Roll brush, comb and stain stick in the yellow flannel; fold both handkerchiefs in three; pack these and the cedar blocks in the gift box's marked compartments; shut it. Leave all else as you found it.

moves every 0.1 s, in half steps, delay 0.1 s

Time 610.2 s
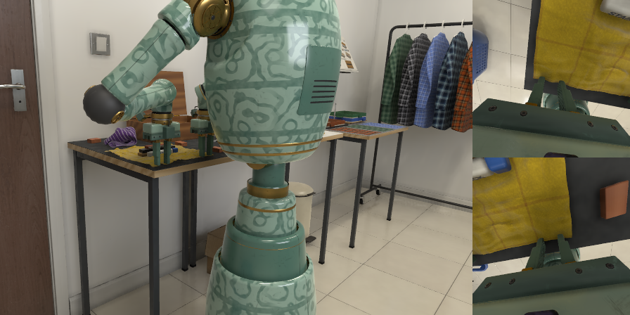C512 R473567573500600500567500575026e532521615 L441567536500600500567501574026e422515467

R500502500 L500502500
R500504500 L500504500
R500504500 L502504499
R502504499 L502504499
L500504500
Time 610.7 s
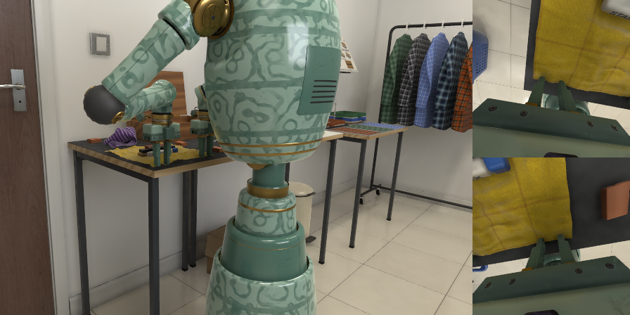C512 R473568573500600500567500575026e533521614 L441567536500600499567501574026e422515467

R499502498 L501504502
R495502496 L505504504
R492502491 L507504507
R491504489 L509504511
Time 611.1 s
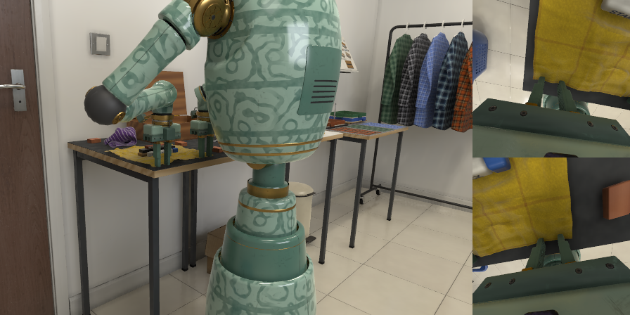C512 R473569573500600500567500575026e532521614 L442568537499600500567501574026e423516467

R492504491 L510504508
R496502493 L507504507
R497502495 L505502504
hold
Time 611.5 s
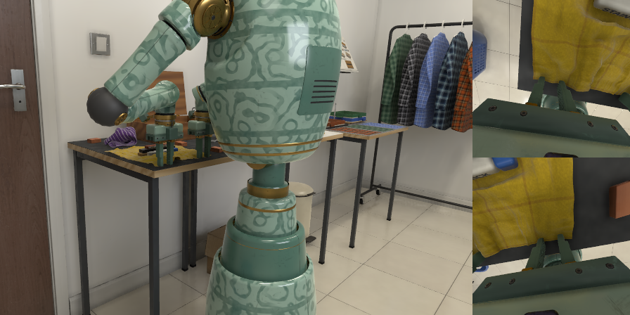C512 R471569571500600500567500574026e530521613 L443568539499600500567501574026e423517470

hold
hold
R502502499498500501494 L500504500499500498494
hold
R500504500500500500494
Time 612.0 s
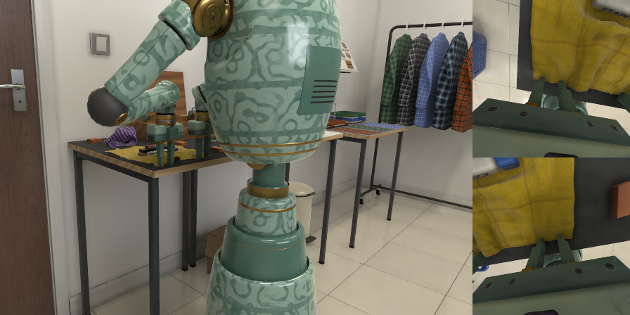C512 R471569571500600500567500574020e530521612 L444568539500600500567500574025e423517470

L500502500500500500494
R500502500500500500495
L500504500500500500495
R500504500500500500497
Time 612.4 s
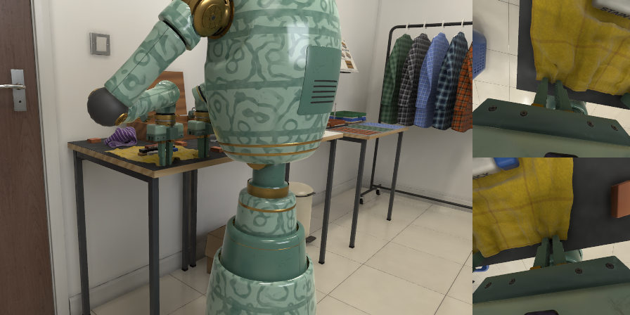C512 R471569571500600500567500574008e530521612 L444568539500600500567500574014e423517470

L500504500500500500497
R502502499500500500497
L500502500500498500497
R500504500
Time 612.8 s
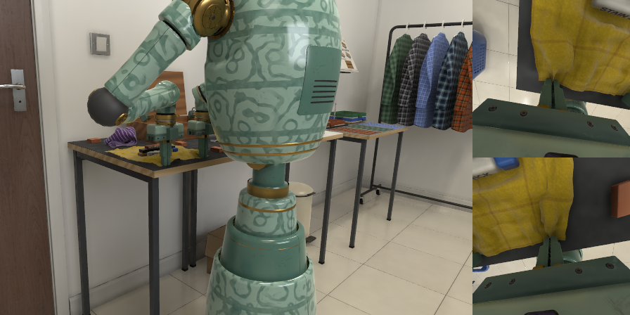C512 R471569571500600500567500574001e530521612 L444568539500600500567500574002e423517470

R500504500500500500504 L499504498
L499504498500500500504
R500502500
hold
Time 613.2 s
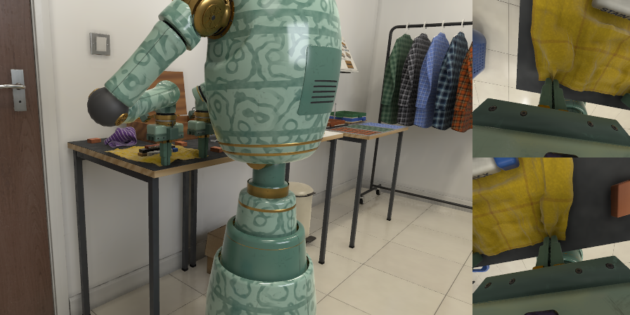C512 R471569571500600500567500574002e530521612 L444568539499600500567500574002e423517470

L499504498497500499500
R500504500
hold
L500504500500500500500
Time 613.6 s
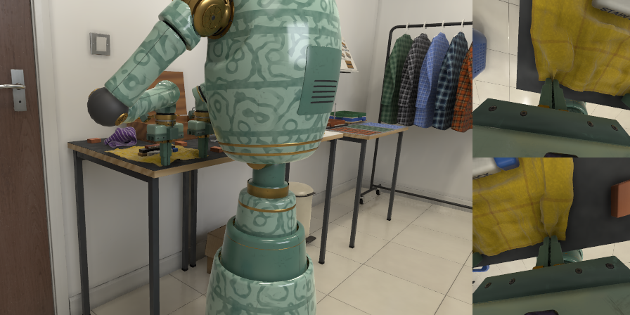C512 R471569571500600500567500574002e530521612 L444568539500600500567500574002e423517470

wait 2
R498492501499498498500 L497492499499500498500
R498480504498498497500 L496480500
R494464506495500496500 L492464505498500497500
R494454509495500496500 L489454509497498495500
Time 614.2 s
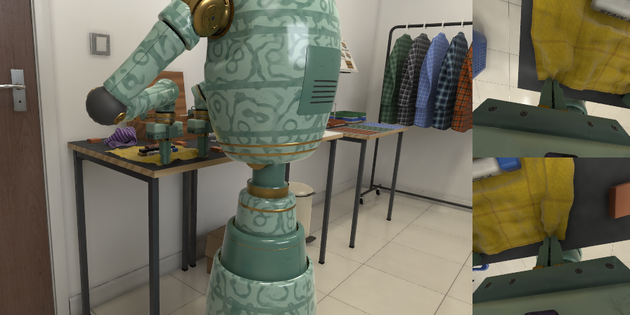C512 R471567571501600500566500575002e529520613 L443566539500600499567500574002e422516470

R487452513497500495500 L486452511494498494500
R484454515496500493500 L482454513494500494500
R481458519494500494500 L478456518496500493500
R478460521494500494500e476474515 L478458521497500495500
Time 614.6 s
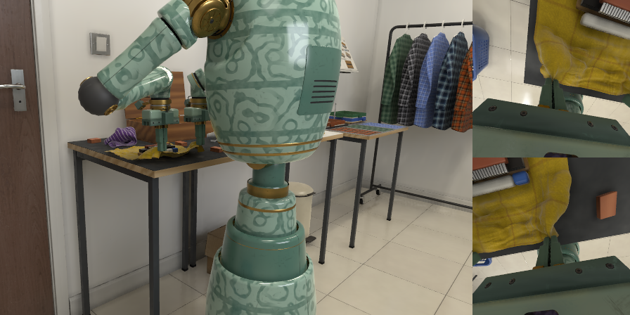C512 R468556574504600496567500575002e523514618 L440556541504600496567500575002e415510475

R476464522496500493500 L474462523495500496500
R474468526497500495500 L471468525494500494500
R470470528495500496500 L468472527495500496500
R469474529495500496500 L469476529495500496500
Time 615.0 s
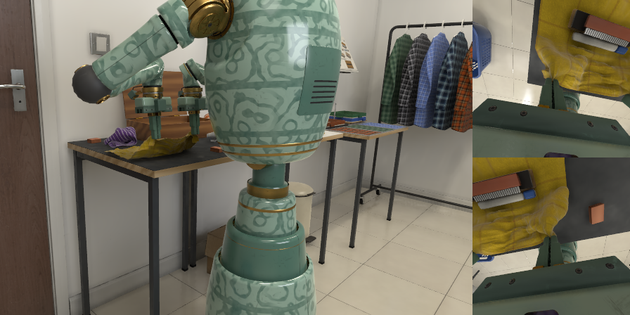C512 R463548579509599492567500575002e518507622 L434547546509599492567500575002e410504482

R467480530497500495500 L467480530497500495500e493488530
R467486530498500497500 L467486530497500495500e498492527
R479492520497500499500 L480492517
hold
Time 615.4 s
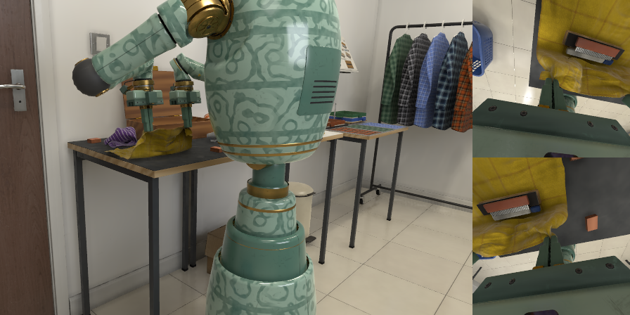C512 R455544585513599489567500575002e513502622 L427543553513599489567500575002e408500489

L502498499
hold
L500500500
R498500501 L497500502
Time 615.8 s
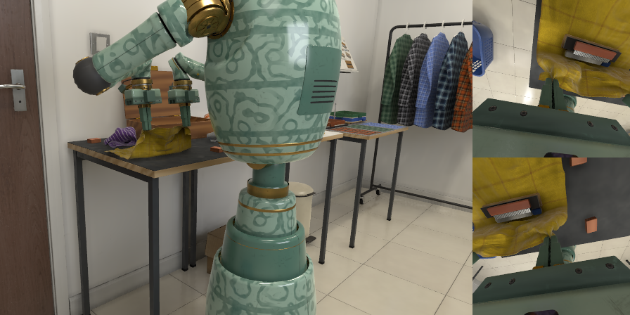C512 R455543586512599488567501575002e513502622 L426542554512599489567500575002e408500489

R485496514498500497500 L485498514499500498500
R470496528497500495500 L470496528495500496500
R462500533497500495500 L464502532494500494500
R462506533495500496500 L464506532497500495500
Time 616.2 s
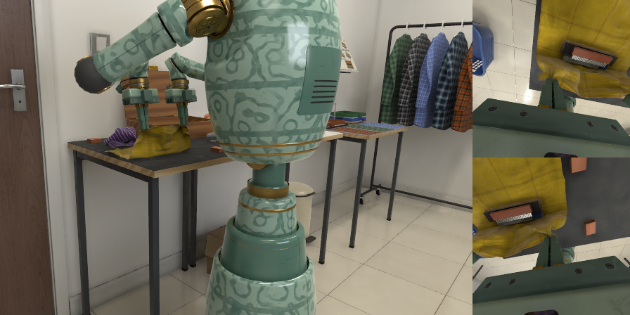C512 R451543589515598487567500575002e510500622 L422542557514598487567500575002e407499493

R465510531496500498500e475500475 L465512531498500497500
R467516530498500497500e475502471 L465518531496500498500
R469526529498500497500 L468524527496500498500
R470532528 L471532525499500498500
